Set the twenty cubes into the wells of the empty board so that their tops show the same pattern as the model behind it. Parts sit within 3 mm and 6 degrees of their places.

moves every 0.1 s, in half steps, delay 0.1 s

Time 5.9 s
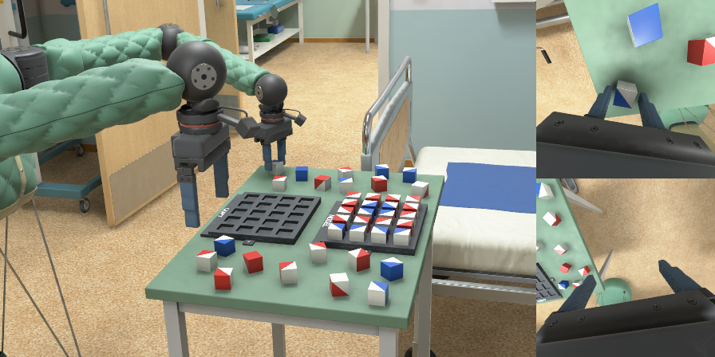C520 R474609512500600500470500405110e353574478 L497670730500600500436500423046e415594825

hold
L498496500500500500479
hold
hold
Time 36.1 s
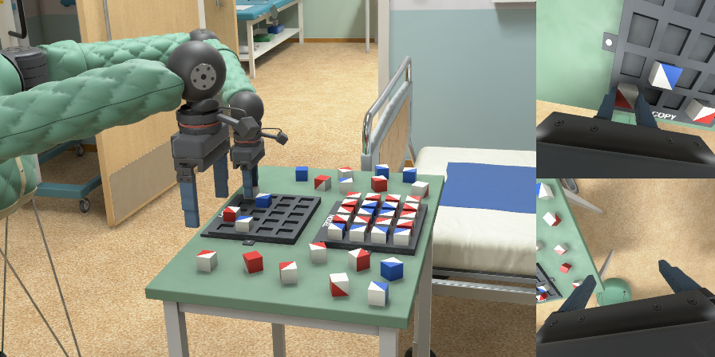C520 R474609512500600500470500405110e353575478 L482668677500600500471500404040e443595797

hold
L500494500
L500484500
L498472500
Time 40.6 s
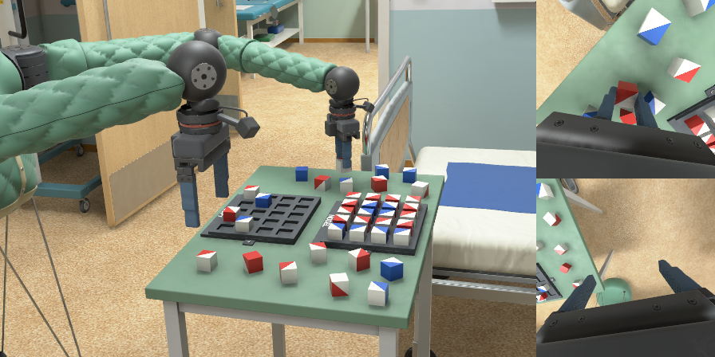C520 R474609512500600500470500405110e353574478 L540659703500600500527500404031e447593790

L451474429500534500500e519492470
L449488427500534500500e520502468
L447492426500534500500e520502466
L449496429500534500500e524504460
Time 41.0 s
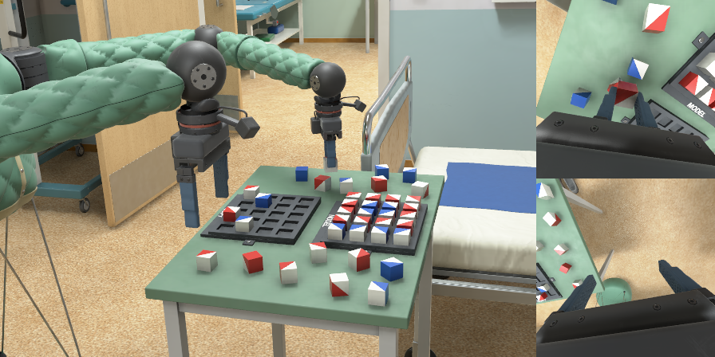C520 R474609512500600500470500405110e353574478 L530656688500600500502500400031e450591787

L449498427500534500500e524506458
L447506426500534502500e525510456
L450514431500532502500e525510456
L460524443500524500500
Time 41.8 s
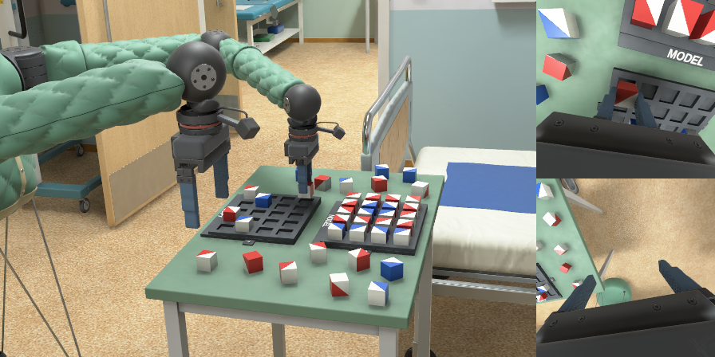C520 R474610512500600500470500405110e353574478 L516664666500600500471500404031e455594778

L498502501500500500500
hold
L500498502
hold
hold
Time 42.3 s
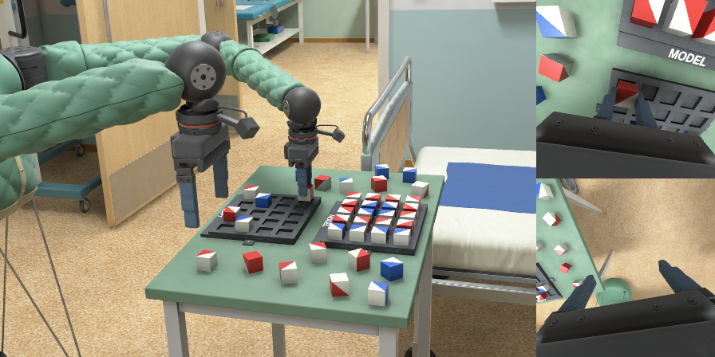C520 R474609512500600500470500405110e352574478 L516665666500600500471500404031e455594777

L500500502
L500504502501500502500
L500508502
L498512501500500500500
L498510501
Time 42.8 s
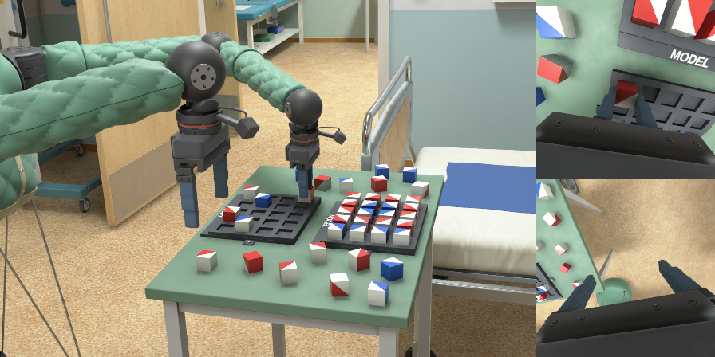C520 R474609512500600500470500405110e353574478 L516667666499600501471500404031e455595777

L498510501
hold
hold
L500498502500500500510
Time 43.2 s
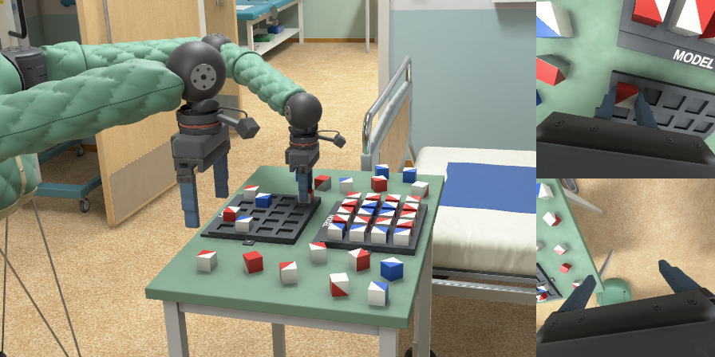C520 R474609512500600500470500405110e353574478 L516668666499600500471500404031e455596777

L500498502500500500505
hold
hold
hold
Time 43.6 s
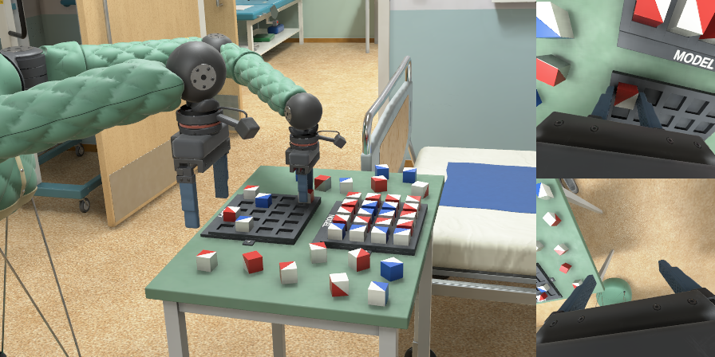C520 R474610512500600500470500405110e353574478 L516669666499600500471500404036e455596777

hold
L498494501
L498484501
L498472501
L500464502
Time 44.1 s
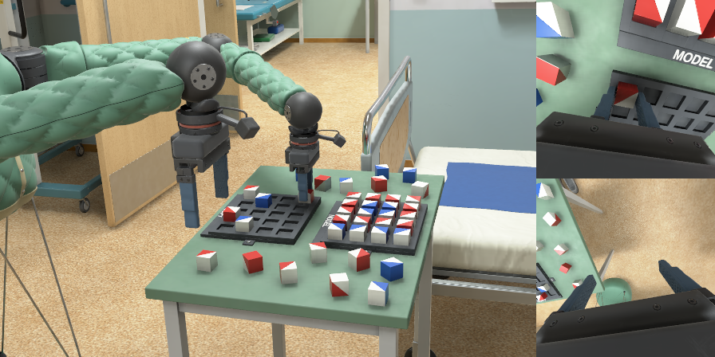C520 R474609512500600500470500405110e353574478 L516667666499600500471500404036e455595777

L503464503500498500510
L518472510500492500500e508490485
L537484519500486500500
L559492528500480500500
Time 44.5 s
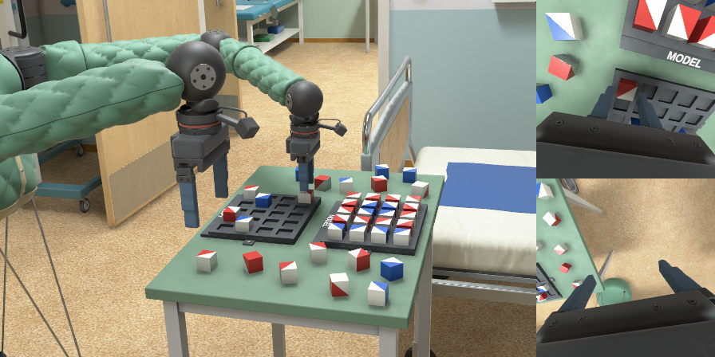C520 R474609512500600500470500405110e353574478 L519661668499600500474500403046e455592777

L574498536500476500500
L579496539500476500500
L579496539500476498500e516506467
L582496538500476498500e517504461
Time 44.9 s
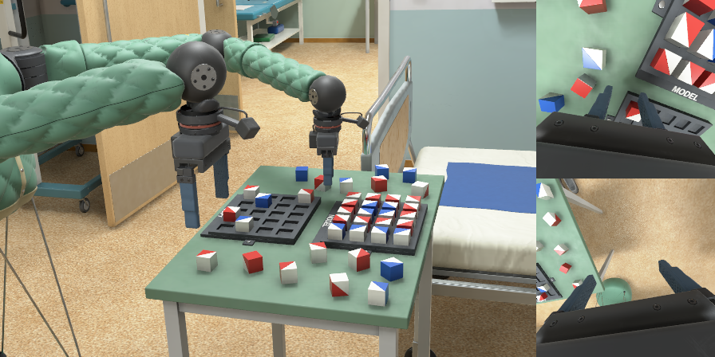C520 R474610512500600500470500405110e353574478 L535660675499600500491500400046e456593774

Re517510506 L582496538499476498500e519506461
L581500539499476498500
L581506539500476498500
L570506533500478498500
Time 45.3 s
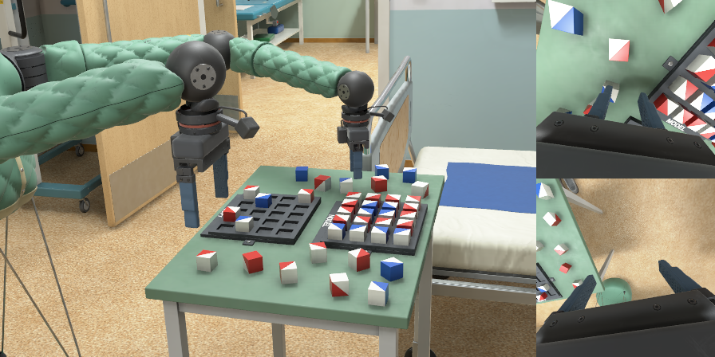C520 R474610512500600500470500405110e353575478 L553661683499600500509500400046e459594768

L553506527500482498500
L533504518500488498500
L512502509
L503498503
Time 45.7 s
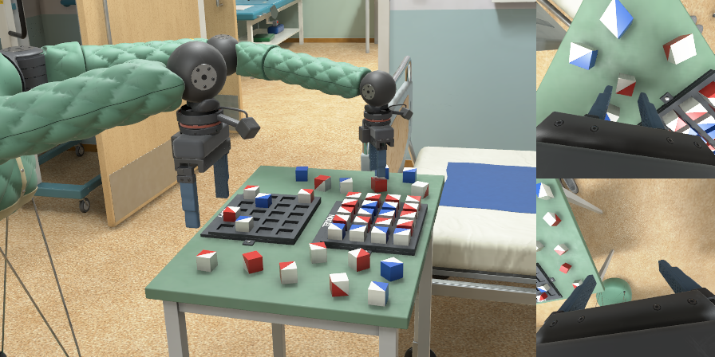C520 R474609512500600500470500405110e352575478 L563663688499600500521500402046e460595764

hold
hold
hold
L498512500
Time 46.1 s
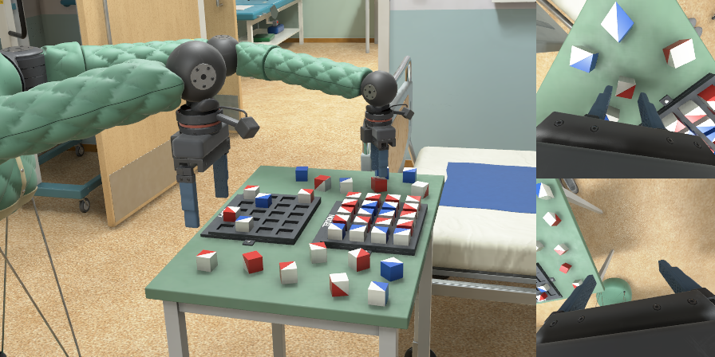C520 R474609512500600500470500405110e353575478 L563663688500600500521500402046e461595764

L498526501
L498532501e508518475
L498526501
L498514500
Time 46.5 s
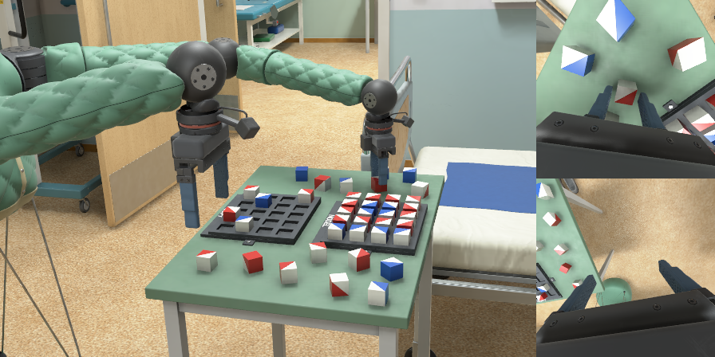C520 R474610512500600500470500405110e353575478 L563669688500600500521500402046e461597763

L498506501
L498500501
hold
L498498500500500500479
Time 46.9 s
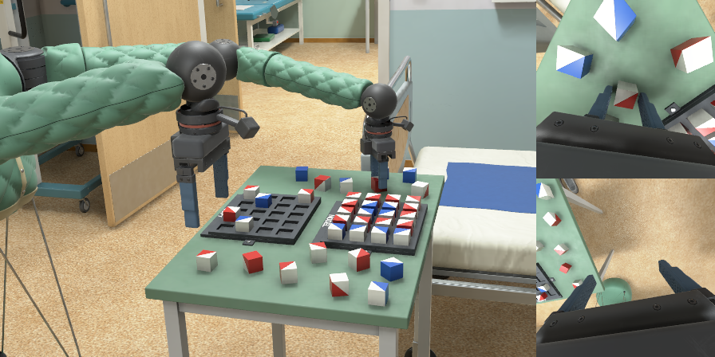C520 R474609512500600500470500405110e353575478 L563670688500600500521500402046e461598763

hold
hold
hold
L498492501
L496474501
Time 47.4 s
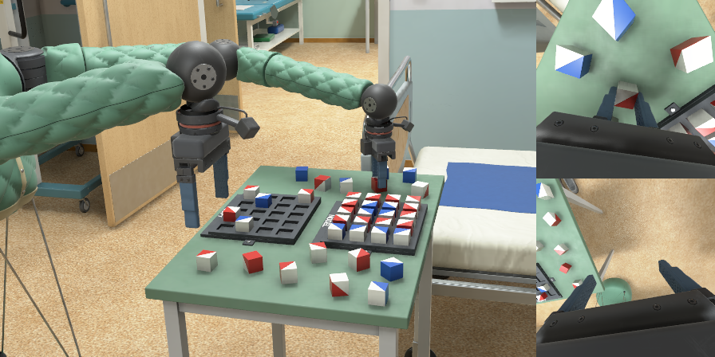C520 R474609512500600500470500405110e353575478 L563671688500600500521500402031e461598763

L488452499500504498490
L465436492500510498500
L442436484500518500500
L421452477500522502500e493482521
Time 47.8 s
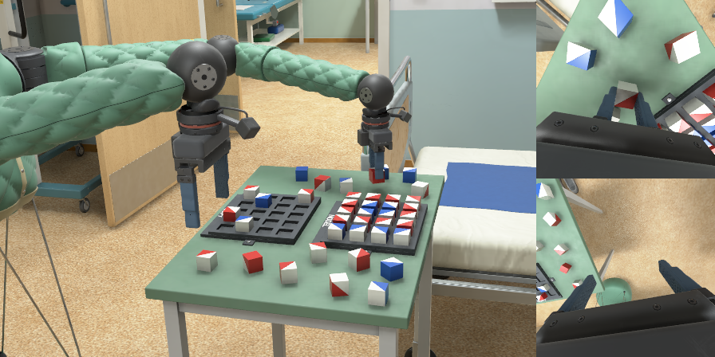C520 R474609512500600500470500405110e352575478 L559661687501600500516500401031e459593769

L408474472500524502500e490490524
L400490471500524502500e490502524
L398496470500526502500e489506522
L398498470500526502500e492504517
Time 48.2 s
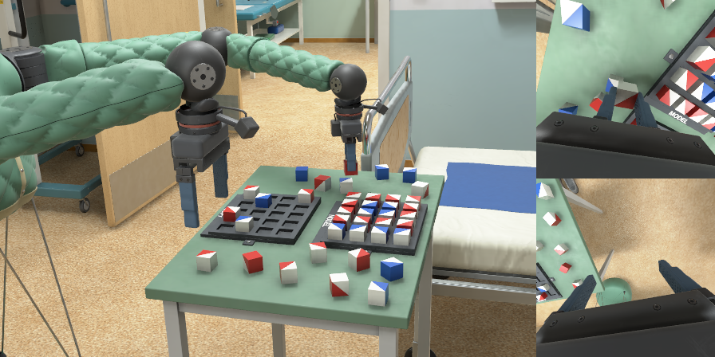C520 R474609512500600500470500405110e353575478 L540656681501600500498500400031e455591778

L398498470500526502500e492506515
L399496468500524502500e496506507
L402498471500524502500e496506507
L410506473500520502500e500508500
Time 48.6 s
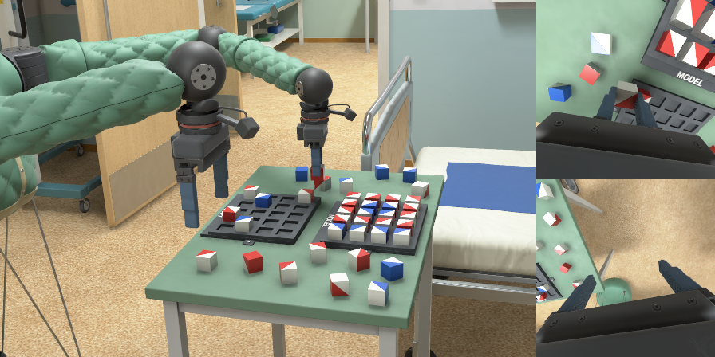C520 R474609512500600500470500405110e353575478 L519656674501600500480500402031e452590783

L423518478500516502500
L448528486
L473532494
L488528497500500500500
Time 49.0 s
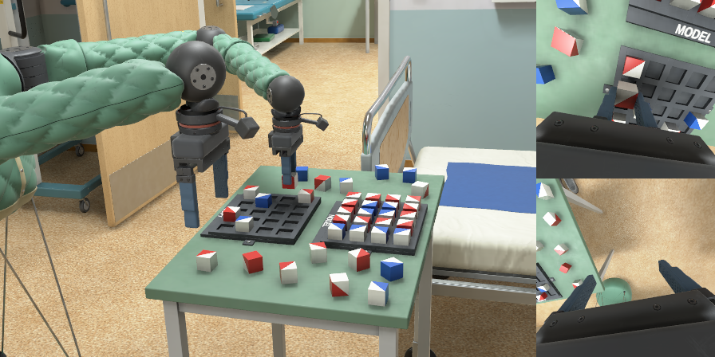C520 R474609512500600500470500405110e353575478 L505660670500600500471500404031e451593785

L496520499
L500510502
L500504502
hold
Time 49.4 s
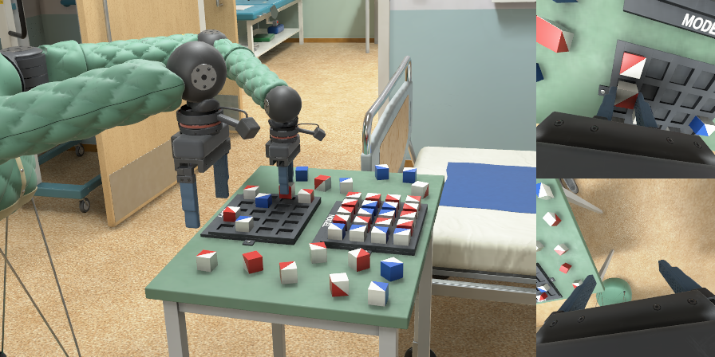C520 R474609512500600500470500405110e353575478 L504665670500600500471500404031e451594784

hold
hold
L500500502
L499504504
L497510503
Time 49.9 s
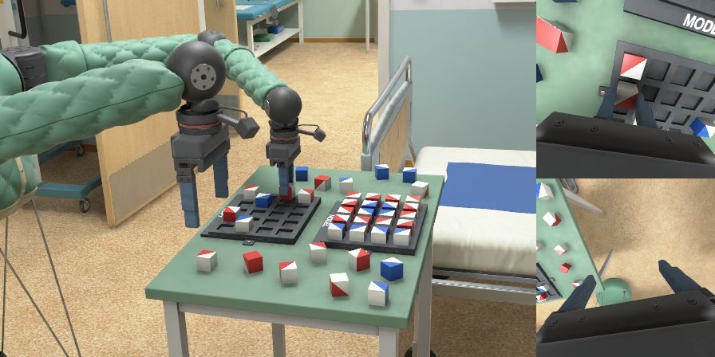C520 R474609512500600500470500405110e353575478 L504666670500600500471500404031e451595784

L498514501
L498512500500500498500
L500508502
hold
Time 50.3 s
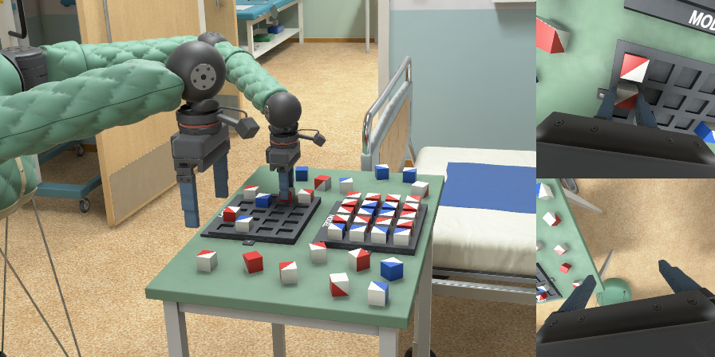C520 R474609512500600500470500405110e353575478 L504669670501600500470501404031e451596784

hold
L498498501500500500510
L498498501500500500505
hold
hold
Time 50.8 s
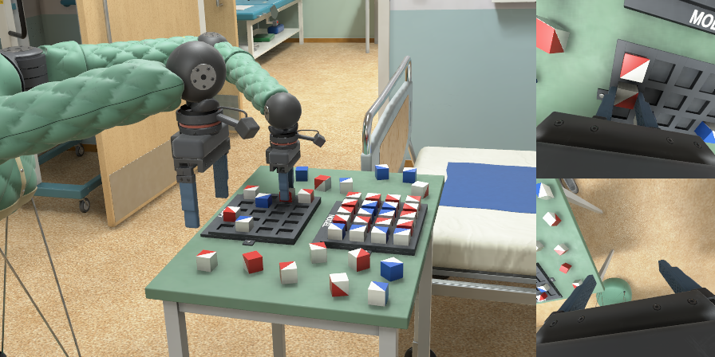C520 R474609512500600500470500405110e353575478 L504669670500600500470500404041e451596784

hold
hold
L500494500
L500484500
L498472500e507488489
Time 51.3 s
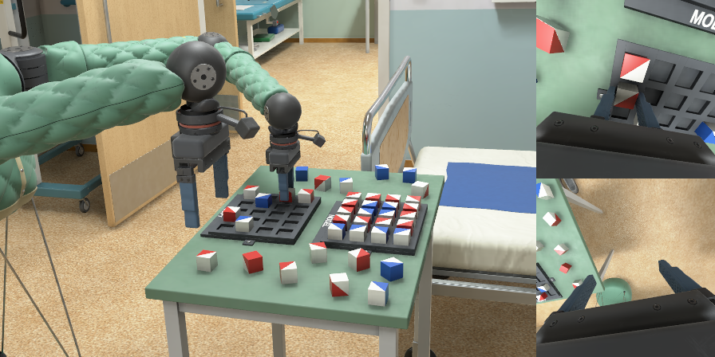C520 R474609512500600500470500405110e353575478 L504668670501600500470500404036e451596784

L498466501
L503464505500500500510
L518472510500496500500
L537484519500490500500
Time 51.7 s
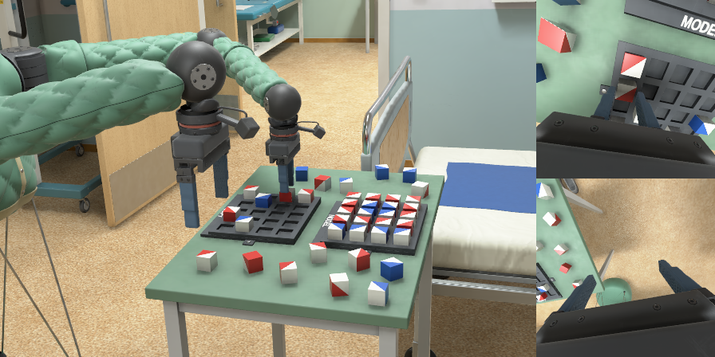C520 R474609512500600500470500405110e353575478 L505662670501600500471500404039e451592785

L557494530500488500500
L571496537500486500500
L577498539500486500500e510500482
L579496539500486500500
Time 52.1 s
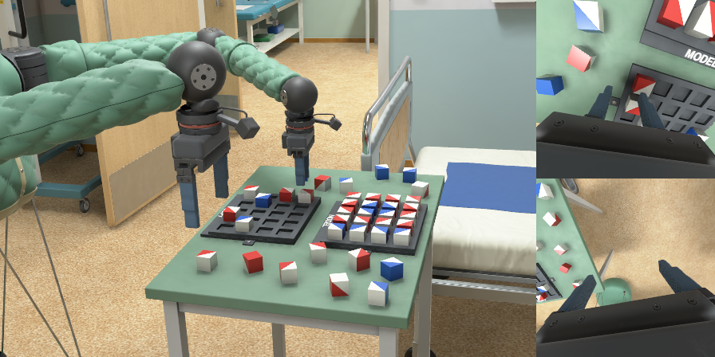C520 R474610512500600500470500405110e353575478 L519661677500600500480500402046e451592784

L579498539500486500500
L575504538500486500500
L566508534500486498500
L553506527500488498500
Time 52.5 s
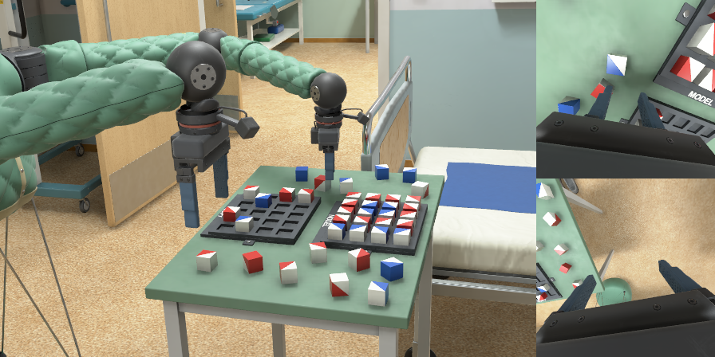C520 R474609512500600500470500405110e353575478 L536662685499600500490500400046e453593781

L533502518500492498500
L515498508
hold
hold
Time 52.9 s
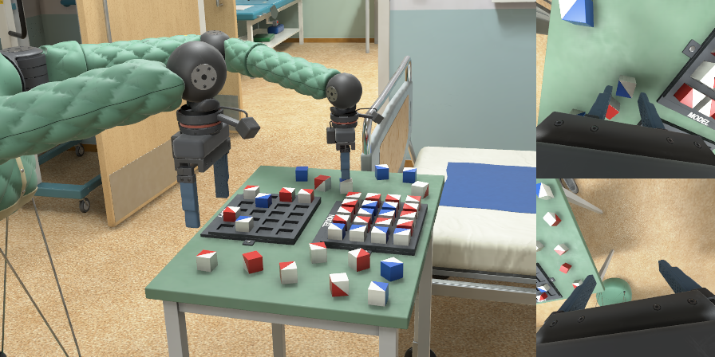C520 R474609512500600500470500405110e353575478 L542663688500600500495500400046e454594779

L498498501
hold
hold
hold
L498510500
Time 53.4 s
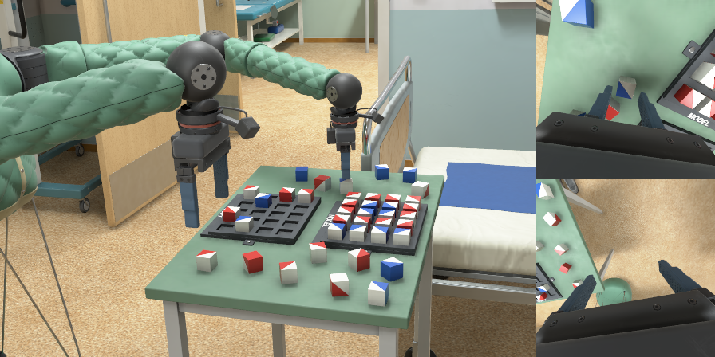C520 R474609512500600500470500405110e353575478 L542663688500600500495500400046e454594779

L498524500
L498532501e508518481
L500528502498500500500e508516483
L498516501e508510485
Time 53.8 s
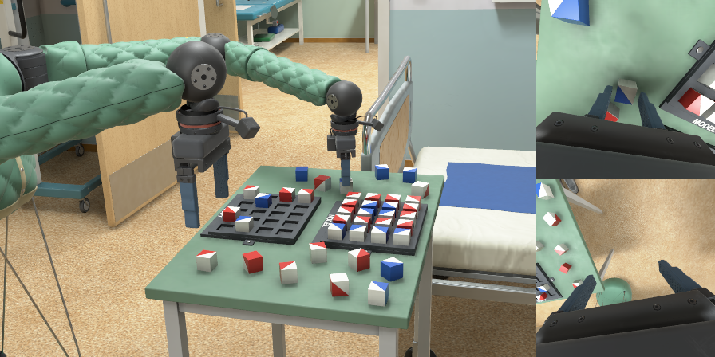C520 R474609512500600500470500405110e353574478 L542669688500600500495500400046e454596779

L498508501
hold
hold
L498496500500500500479
hold
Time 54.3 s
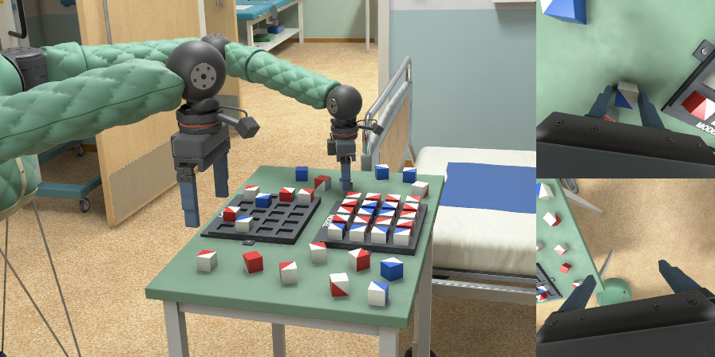C520 R474609512500600500470500405110e353575478 L542670688500600500495500400046e454596779

hold
L498498501
hold
hold
L498494500
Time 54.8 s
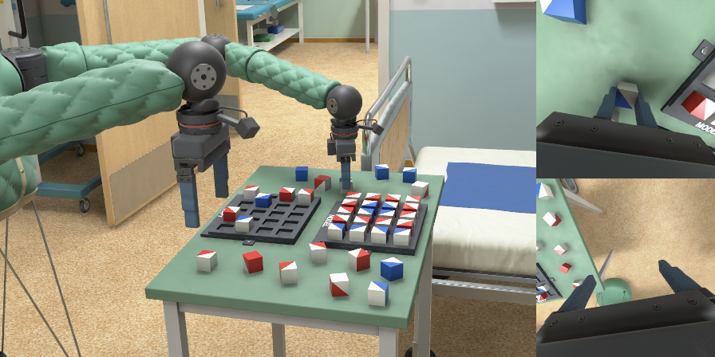C520 R474609512500600500470500405110e353575478 L542670688500600500495500400031e454596779

L497474497500500500490
L492450492
L480436473500504500500
L468436452500508500500
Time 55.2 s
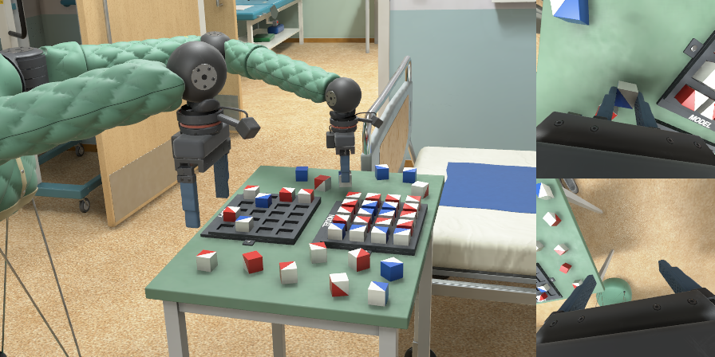C520 R474609512500600500470500405110e353575478 L540662686500600499494499400031e454594779

L459450431500508500500e522486460
L451472421500508500500e524492452
L446490415502510500500e522498452
L446496415500510502500e522502448
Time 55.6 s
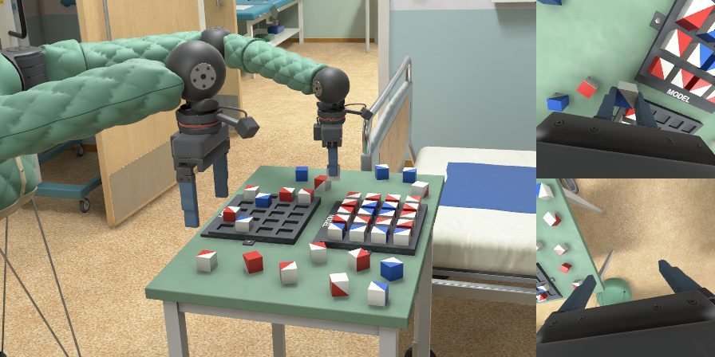C520 R474610512500600500470500405110e353575478 L531656669500600500487500401031e457590773

L446496415500510502500
L445496417500508500500
L447496418500508500500
L448496416498510500500e523508436
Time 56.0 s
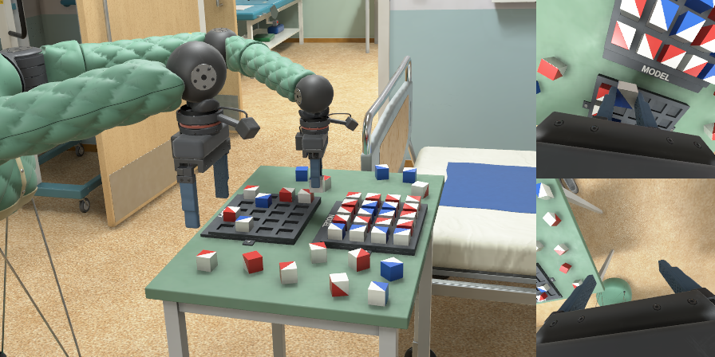C520 R474609512500600500470500405110e353575478 L519656651500600500481500402031e461591763

L448498416498510500500e521506437
L446500415500510500500e522508431
L445508417500510500500e521514427
L449516420500508500500e519514428
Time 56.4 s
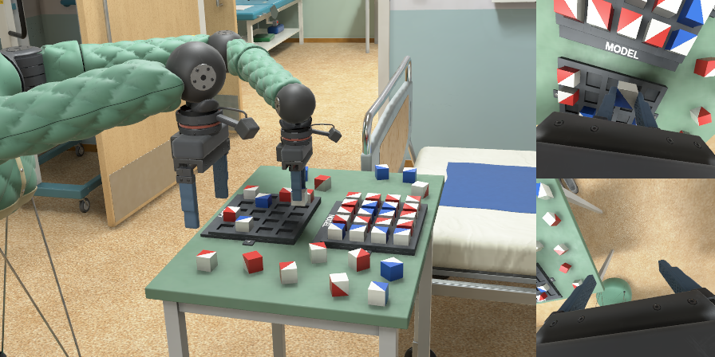C520 R474609512500600500470500405110e353575478 L508656632500600500474500404031e465591751

L459526437500506500500e515518438
L470530454
L483528477498502501500
L493522494
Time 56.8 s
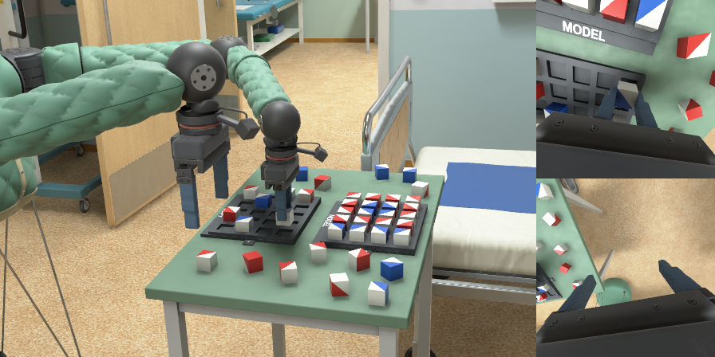C520 R474610512500600500470500405110e353575478 L502663621500600500471500404031e467594743

L498512501
L500504502
L498500501
hold
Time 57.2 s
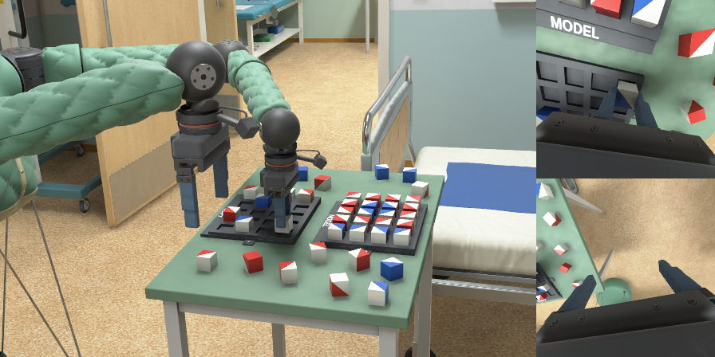C520 R474609512500600500470500405110e353575478 L502665621500600500470500404031e467595743

hold
hold
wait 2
L499496504500500498500
hold
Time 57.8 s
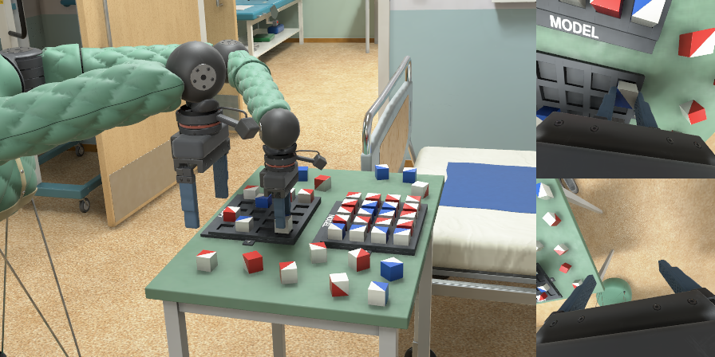C520 R474610512500600500470500405110e353575478 L502665621500600500470500404031e467595743

hold
hold
L501500502
L501502504
L499508504
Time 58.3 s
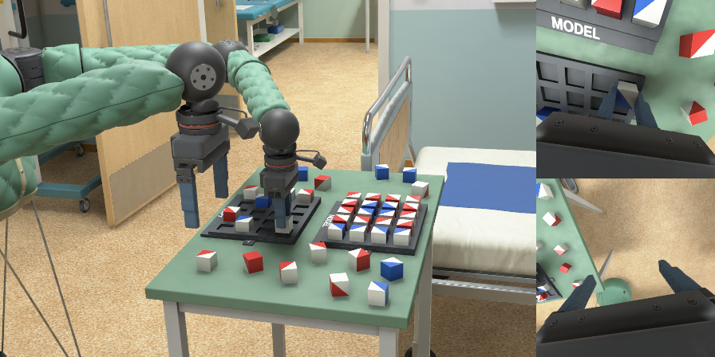C520 R474610512500600500470500405110e353575478 L502666622500600500470500404031e467595743

L500512502
L500510502
L500512502
hold
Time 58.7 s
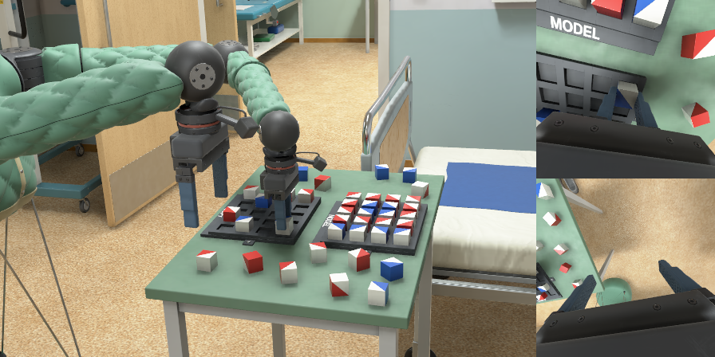C520 R473609512500600500470500405110e353575478 L502667622500600500470500404031e467596743

hold
hold
hold
L499496504500500500510
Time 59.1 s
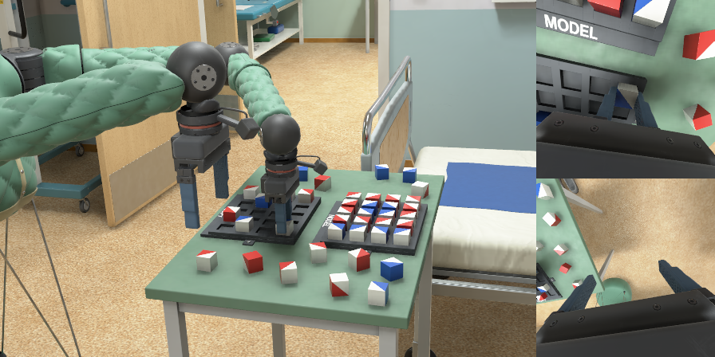C520 R474610512500600500470500405110e353575478 L502668622500600500470500405031e467597743

L499496504500500500505
hold
hold
L498496501
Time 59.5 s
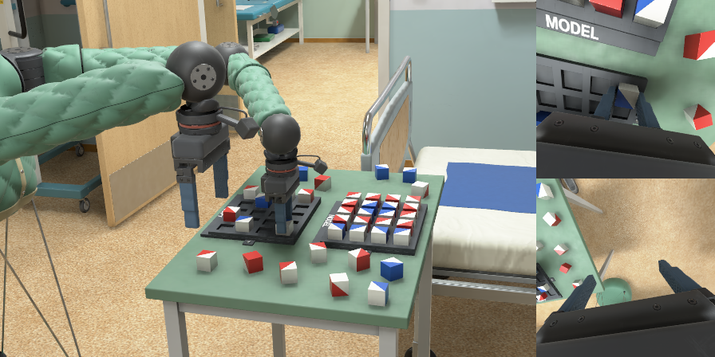C520 R474609512500600500470500405110e353575478 L502668622500600500470500404036e466597743

L498486501
L498474501
L500466500500498500500
L500466498500496500510
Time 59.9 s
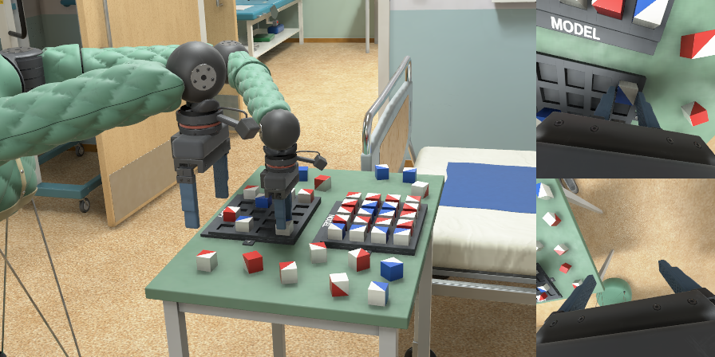C520 R474609512500600500470500405110e353575478 L502664622500600500471500404036e466595743

L510472482500490500500e505494468
L521484464500482500500e511496445
Re517512506 L534492444500474500500e512502421
L541500431500472500500e512512406
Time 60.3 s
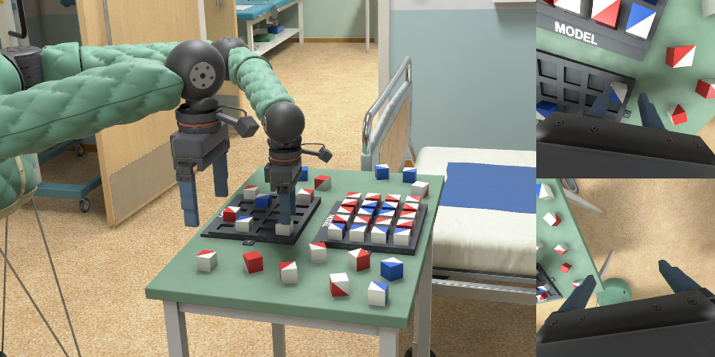C520 R473610512500600500470500405110e353576478 L506661614500600500483500401046e468593735

Re517494508 L544498424500470500500
L544504426500470500500
L537500437499472498500
L530506450499476498500
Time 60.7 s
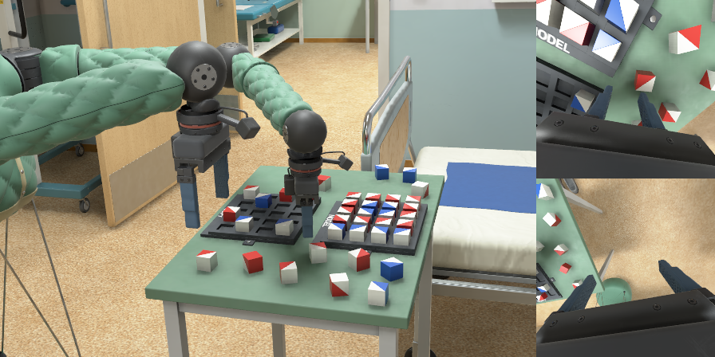C520 R474610512500600500470500405110e353575478 L516662598499600500505500400046e469594716

L519504470499486498500
L509500488500494500500
L502498499
hold
